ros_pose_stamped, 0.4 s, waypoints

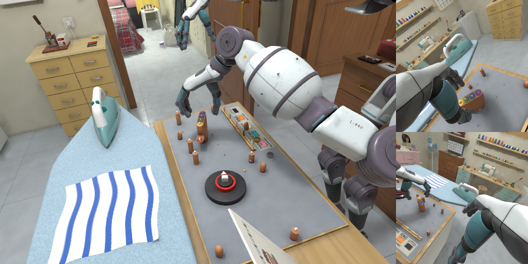R 662 -365 266, -6 25 -97, 97 24 0, 119, tips 21 -14 152, 30 130 154, 6 130 155. L 743 -30 141, 0 0 -100, -94 35 0, 70, tips 21 -13 153, 34 -103 155, 9 -103 154. Camera 872 661 573, -13 -79 -60, -97 22 -10
right_pose: {position: {x: 0.6620, y: -0.3645, z: 0.2662}, orientation: {x: -0.612, y: -0.780, z: -0.080, w: 0.104}}
right_gripper: {position: 0.1190}
right_thumb: {thumb_x: 0.0214, thumb_y: -0.0135, thumb_z: 0.1519}
right_index: {index_x: 0.0299, index_y: 0.1296, index_z: 0.1536}
right_middle: {middle_x: 0.0058, middle_y: 0.1302, middle_z: 0.1545}
left_pose: {position: {x: 0.7429, y: -0.0298, z: 0.1406}, orientation: {x: 0.571, y: -0.821, z: -0.001, w: 0.000}}
left_gripper: {position: 0.0698}
left_thumb: {thumb_x: 0.0214, thumb_y: -0.0129, thumb_z: 0.1532}
left_index: {index_x: 0.0340, index_y: -0.1031, index_z: 0.1547}
left_middle: {middle_x: 0.0087, middle_y: -0.1031, middle_z: 0.1544}

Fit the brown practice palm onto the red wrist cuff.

right_pose: {position: {x: 0.6621, y: -0.3636, z: 0.2671}, orientation: {x: -0.612, y: -0.780, z: -0.080, w: 0.104}}
right_thumb: {thumb_x: 0.0213, thumb_y: -0.0134, thumb_z: 0.1520}
right_index: {index_x: 0.0300, index_y: 0.1295, index_z: 0.1536}
right_middle: {middle_x: 0.0057, middle_y: 0.1302, middle_z: 0.1545}
left_pose: {position: {x: 0.7440, y: -0.0379, z: 0.1049}, orientation: {x: 0.565, y: -0.825, z: -0.004, w: 0.000}}
left_gripper: {position: 0.0704}
left_thumb: {thumb_x: 0.0214, thumb_y: -0.0126, thumb_z: 0.1531}
left_index: {index_x: 0.0340, index_y: -0.1033, index_z: 0.1547}
left_middle: {middle_x: 0.0087, middle_y: -0.1032, middle_z: 0.1545}
